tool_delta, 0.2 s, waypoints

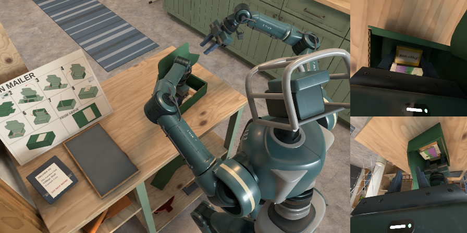R 118 711 970, -65 76 -1, 31 26 -92, 36. L -34 886 806, -22 97 -8, -74 -12 66, 66. Base. Camera 1761, -1 77 63, 100 2 0

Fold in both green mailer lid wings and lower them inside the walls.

R500500500 L496500499500500500495 B500500500
